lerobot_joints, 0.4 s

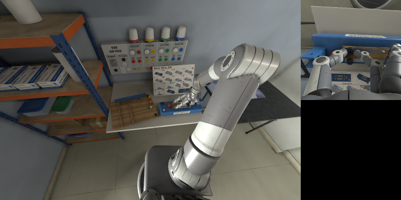R joints 29 33 12 110 -22 44 -119, 548 -168 949, 1 0 -100, -12 99 0, 18, tips 0 -23 175, 30 118 163, 0 18 176, -30 118 162. Torso joints 821. Base. Camera 16 157 1684, 61 1 -79, 2 -100 0
{"j1.pos": 28.9, "j2.pos": 33.2, "j3.pos": 11.9, "j4.pos": 109.5, "j5.pos": -21.7, "j6.pos": 44.1, "j7.pos": -119.1, "grip.pos": 12, "thumb_x.pos": 0.0, "thumb_y.pos": -23.0, "thumb_z.pos": 175.1, "index_x.pos": 30.3, "index_y.pos": 117.7, "index_z.pos": 163.0, "middle_x.pos": 0.0, "middle_y.pos": 18.0, "middle_z.pos": 176.4, "ring_x.pos": -30.3, "ring_y.pos": 118.4, "ring_z.pos": 162.2, "t1.pos": 821.3, "forward.pos": 0.0, "left.pos": 0.0, "turn_left.pos": 0.0}

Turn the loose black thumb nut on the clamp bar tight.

{"j1.pos": 18.8, "j2.pos": 32.4, "j3.pos": -0.3, "j4.pos": 109.7, "j5.pos": -10.9, "j6.pos": 43.8, "j7.pos": -77.0, "grip.pos": 2, "thumb_x.pos": 0.0, "thumb_y.pos": -19.7, "thumb_z.pos": 174.1, "index_x.pos": 30.3, "index_y.pos": 115.0, "index_z.pos": 165.6, "middle_x.pos": 0.0, "middle_y.pos": 13.1, "middle_z.pos": 174.9, "ring_x.pos": -30.3, "ring_y.pos": 115.5, "ring_z.pos": 164.9, "t1.pos": 820.6, "forward.pos": -0.1, "left.pos": 0.0, "turn_left.pos": 0.0}
